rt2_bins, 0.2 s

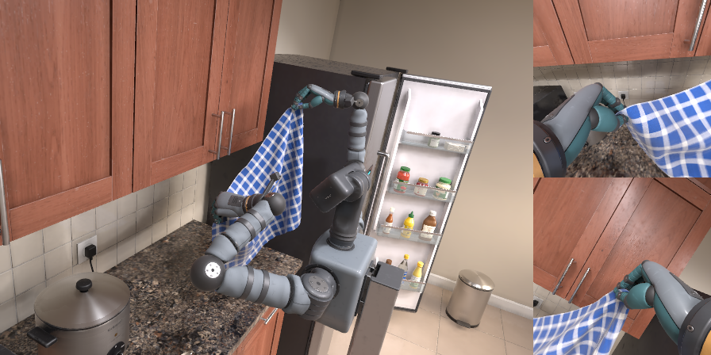R 371 -312 1646, 70 22 -68, 69 7 72, 0, tips 16 45 123, 23 51 126, 5 47 125, -13 47 121, -27 49 109. L 410 57 1352, 46 -44 -77, -87 -37 -32, 0, tips 13 -43 124, 22 -49 125, 5 -51 126, -13 -47 121, -27 -49 109. Camera -118 1004 1886, 37 -86 -35, -89 -43 14

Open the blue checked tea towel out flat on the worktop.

0 121 106 116 135 137 114 255 128 128 128 128 128 128 128 128 128 128 128 128 128 128 128 117 143 156 153 125 127 255 128 128 128 128 128 128 128 128 128 128 128 128 128 128 128
